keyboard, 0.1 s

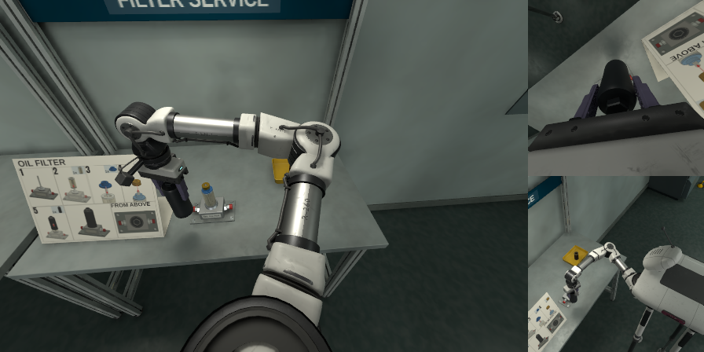R -256 430 368, 1 100 0, -97 1 25, 58. Base. Head -5 44. Camera 659, 0 70 71, 100 0 0

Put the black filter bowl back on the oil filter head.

> d10 r10 w17 q10 x10
